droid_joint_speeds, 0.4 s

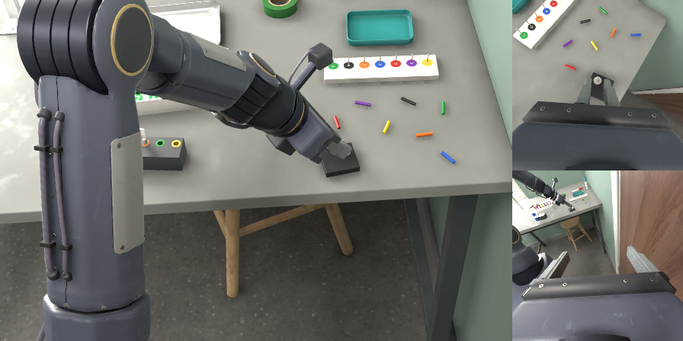R joints -5 18 -3 110 55 60 70, 431 -32 963, 8 90 -43, 98 -14 -12, 110. L joints 78 15 8 106 51 19 -88, 286 647 797, 50 32 -80, 54 -84 0, 22. Torso joints 382. Camera 291 -112 1626, -11 65 -76, 99 6 -9

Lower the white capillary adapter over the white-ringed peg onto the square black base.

[0.00, 0.00, 0.00, 0.00, 0.00, 0.00, 0.00, 0.00, -0.09, -0.32, -0.17, 0.03, -0.34, 0.26, 0.39, 0.80, 0.000]
